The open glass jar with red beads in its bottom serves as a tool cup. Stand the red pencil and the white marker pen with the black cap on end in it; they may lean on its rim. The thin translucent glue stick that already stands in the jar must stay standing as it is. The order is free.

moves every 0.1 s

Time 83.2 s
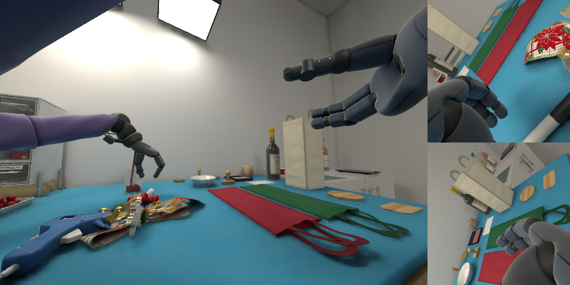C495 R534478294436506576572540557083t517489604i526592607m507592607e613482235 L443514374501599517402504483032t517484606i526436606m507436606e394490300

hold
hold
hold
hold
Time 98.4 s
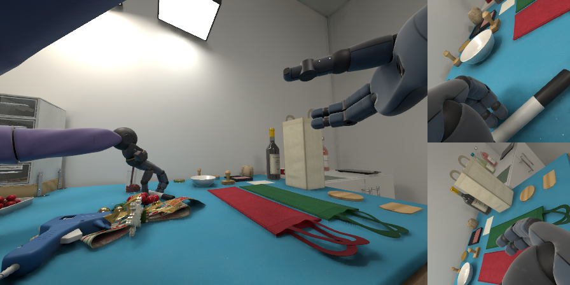C495 R534478294436506576572540557083t517489604i526592607m507592607e613482235 L447530374499600500446500416031t516483605i526437606m507437606e389495295

hold
hold
hold
hold
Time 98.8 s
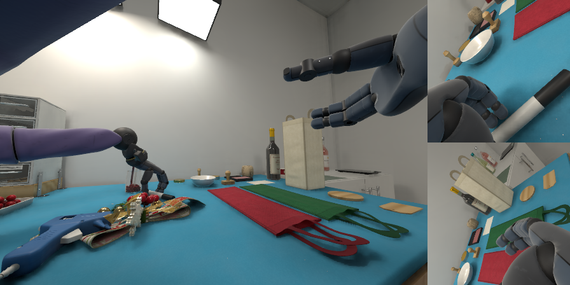C495 R534478294436506576572540557083t517489604i526592607m507592607e613482235 L447530374499600500446500416031t516483605i526437606m507437606e389495295

hold
hold
hold
hold
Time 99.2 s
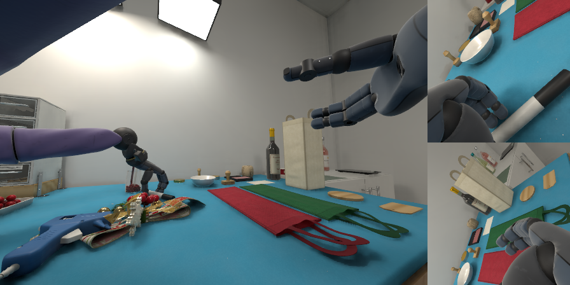C495 R534478294436506576572540557083t517489604i526592607m507592607e613482235 L447530374499600500446500416031t516483605i526437606m507437606e389495295

hold
hold
hold
hold
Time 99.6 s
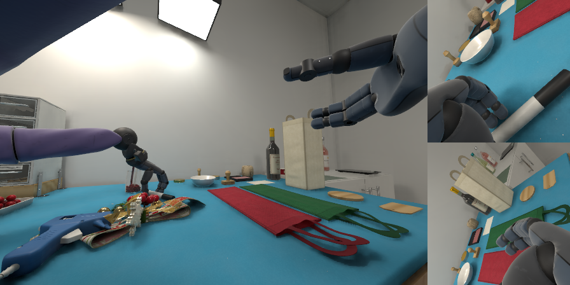C495 R534478294436506576572540557083t517489604i526592607m507592607e613482235 L447530374499600500446500416031t516483605i526437606m507437606e389495295

hold
hold
hold
hold
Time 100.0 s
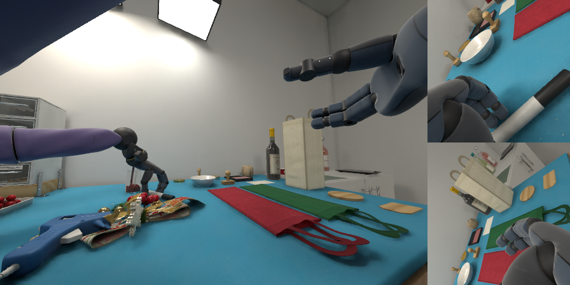C495 R534478294436506576572540557083t517489604i526592607m507592607e613482235 L447530374499600500446500416031t516483605i526437606m507437606e389495295

hold
hold
hold
hold
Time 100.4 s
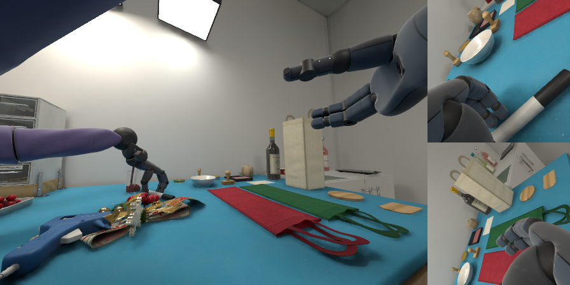C495 R534478294436506576572540557083t517489604i526592607m507592607e613482235 L447530374499600500446500416031t516483605i526437606m507437606e389495295

hold
hold
hold
hold
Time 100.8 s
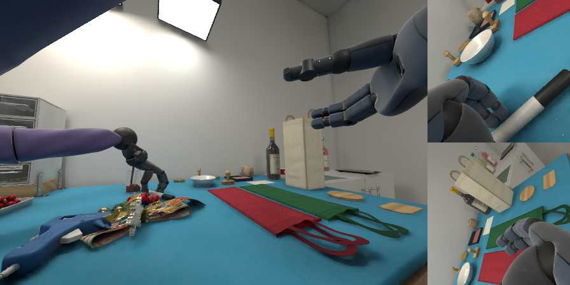C495 R534478294436506576572540557083t517489604i526592607m507592607e613482235 L447530374499600500446500416031t516483605i526437606m507437606e389495295

hold
hold
hold
hold
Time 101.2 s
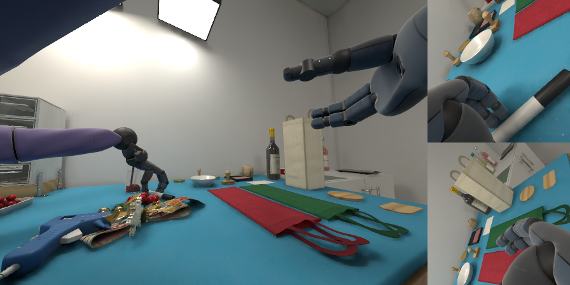C495 R534478294436506576572540557083t517489604i526592607m507592607e613482235 L447530374499600500446500416031t516483605i526437606m507437606e389495295

hold
hold
hold
Lt500495500i500505500m500505500
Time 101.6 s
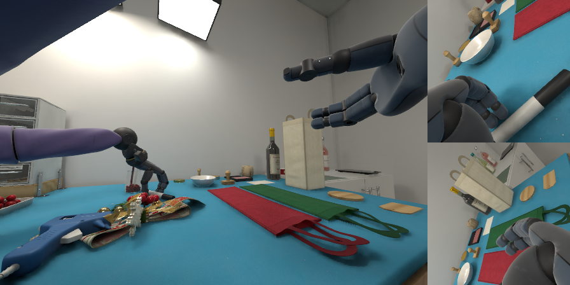C495 R534478294436506576572540557083t517489604i526592607m507592607e613482235 L447530374499600500446500416031t516483605i526437606m507437606e389495295

hold
Li500505500m500505500
Lt500496500i500505500m500505500
Li500505500m500505500
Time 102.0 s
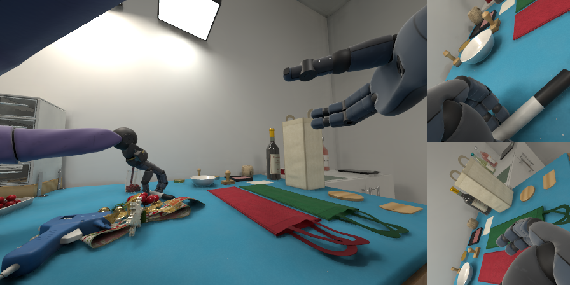C495 R534478294436506576572540557083t517489604i526592607m507592607e613482235 L447530374499600500446500416020t516478605i526442606m507442606e389495295

Lt500497500i500505500m500505500
Lt500497500i500505500m500505500
Lt500501500i500499500m500505500
Lt501495499i500503498m500502499
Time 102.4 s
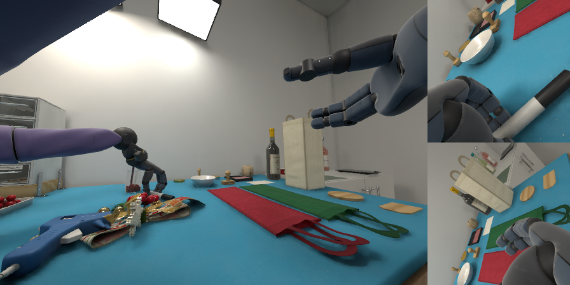C495 R534478294436506576572540557083t517489604i526592607m507592607e613482235 L447530374499600500446500416015t516477606i526447607m507447607e389495295

Lt501488497i500507497m500503498
Lt502482494i500510495m500505497
Lt502483495m500505498
Lt502483495i500511495m500506498
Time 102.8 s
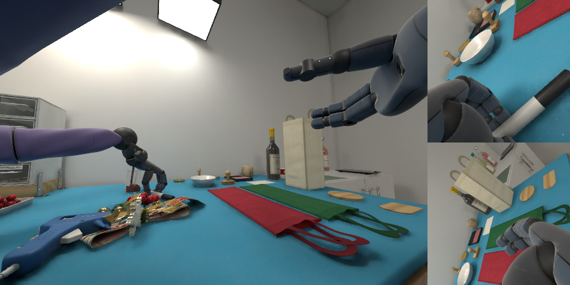C495 R534478294436506576572540557083t517489604i526592607m507592607e613482235 L447530374499600500446500416013t517475605i526447606m507447606e389495295

hold
hold
hold
L501496499
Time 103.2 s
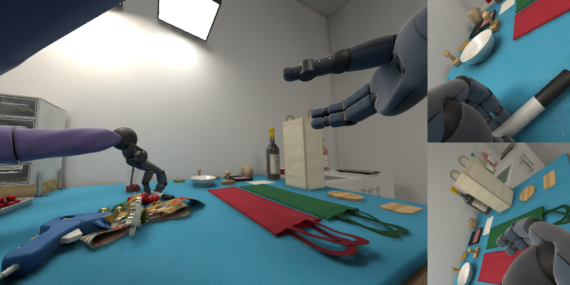C495 R534478294436506576572540557083t517489604i526592607m507592607e613482235 L447530374499600500446500416013t517475605i526447606m507447606e389495295

L503484500e505493505
L506470500
L507459501501499503500
L507455503502497506500
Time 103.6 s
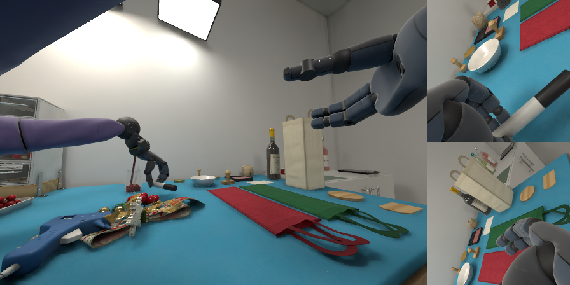C495 R533478294436506577572540557083t517489604i526592607m507592607e613482235 L449519374498600501446500416013t517475605i526447606m507447606e391491298

L504457506503495511500
L500463508503494514500
L497469508504494516500
L495474508504494516500
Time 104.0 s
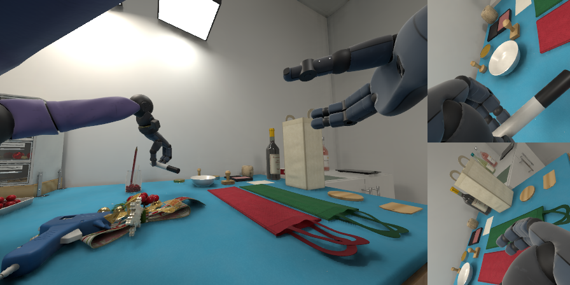C495 R534478295436506577572540557083t517489604i526592607m507592607e613482235 L449503378479598504454494412012t517475605i526447606m507447606e400484303

L495477508504494516500
L495477508504493516500
L495477508505493516500
L495478508505494516500
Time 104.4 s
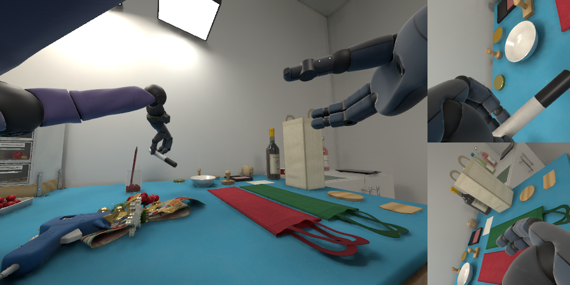C495 R534478294436506577572540557083t517489604i526592607m507592607e613482235 L446494382456590506465489407012t517475605i526447606m507447606e408477307

L494480508504494516500e522484505
L492481507504494516500
L491483507504494516500
L491486507504494516500
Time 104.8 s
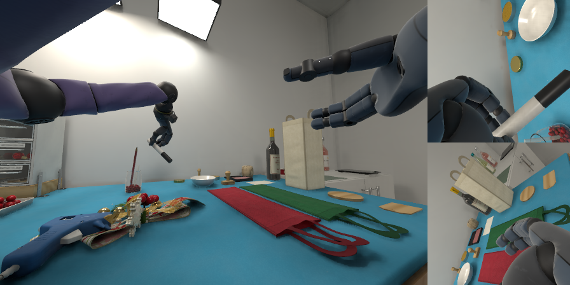C495 R533481300436506576572540557083t517489604i526592607m507592607e613485240 L441489390435576505477488403012t517475605i526447606m507447606e415474313

L490487506504493516500
L488488506504493516500
L487490506505494516500
L486492505505494516500
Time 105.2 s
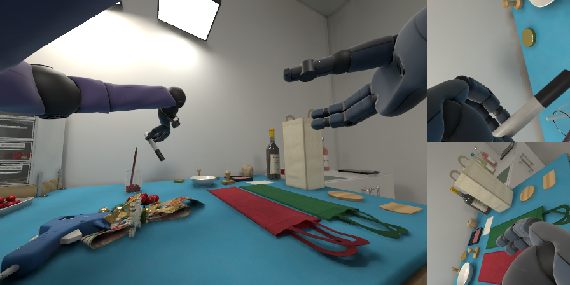C495 R533481300436506576572540557083t517489604i526592607m507592607e613485240 L436484393420560502489489401012t517475605i526447606m507447606e422472314

L484494505504494516500
L484495505504494516500
L484496505504494515500
L485497504503495514500
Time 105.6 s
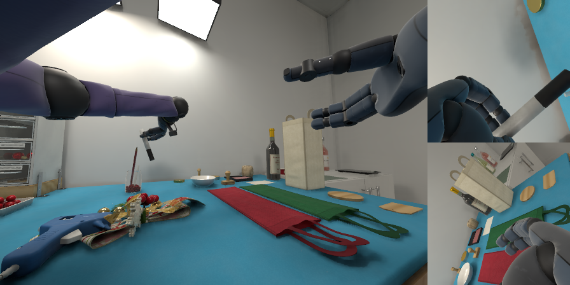C495 R533478297437506577573540556083t517489604i526592607m507592607e612482237 L430479396407537498500494400012t517475605i526447606m507447606e426470314

L486497504503495513500
L488497503503496512500
L490502502503497510500
L492506501502497507500
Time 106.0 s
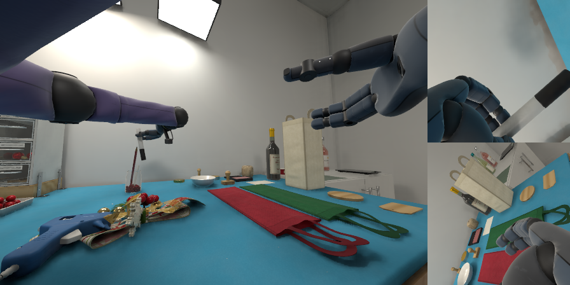C495 R533478297437506577573540556083t517489604i526592607m507592607e612482237 L424479398402521493507499400012t517475605i526447606m507447606e429472314

L495504500501498504500
hold
hold
L500499498
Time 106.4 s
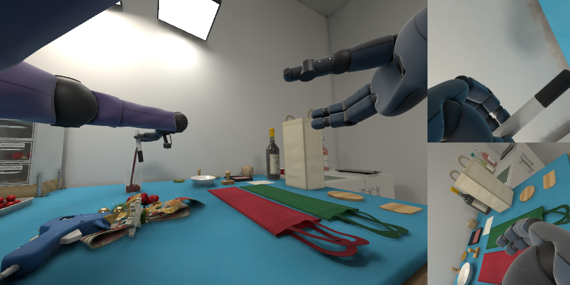C495 R533478297437506577573540556083t517489604i526592607m507592607e612482237 L423480398402517491509500400012t517475605i526447606m507447606e430474315

L500499498
hold
hold
hold
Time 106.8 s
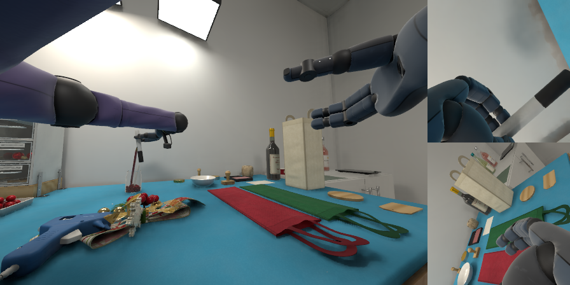C495 R533478297437506577573540556083t517489604i526592607m507592607e612482237 L423480398402517491509500400012t517475605i526447606m507447606e430474315

hold
Lt501484495
hold
hold
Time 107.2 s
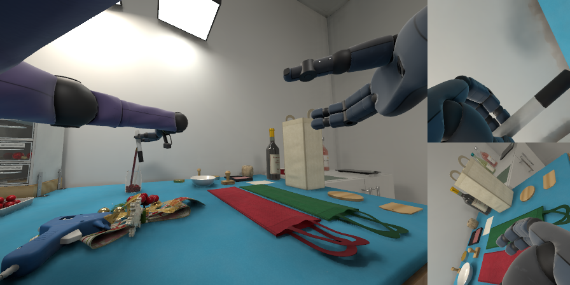C495 R533478297437506577573540556083t517489604i526592607m507592607e612482237 L423480398402517491509500400012t517475605i526447606m507447606e430474315

L503501494499500506500
L505504491498499511500
L506510491498499512500
L505515492498499510500e506509502
